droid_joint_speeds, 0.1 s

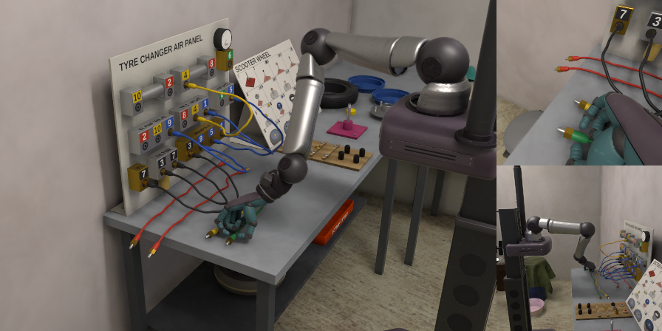R joints 14 94 41 104 1 -44 -23, 454 282 805, -5 48 -88, 100 10 0, 11, tips 18 29 106, 17 66 108, 6 43 74, -10 40 66, -21 39 59. Torso joints 840. Base. Camera -173 1310 1616, 44 -78 -45, -87 -50 1

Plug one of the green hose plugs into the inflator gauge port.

[-0.03, 0.01, 0.01, -0.01, 0.08, -0.06, 0.02, 0.89, 0.000, 0.000, 0.000, 0.000, 0.000, 0.000, 0.000, 0.000, 0.000, 0.000, 0.000, 0.000, 0.000, 0.000, 0.000, 0.000, 0.000, 0.000, 0.00]
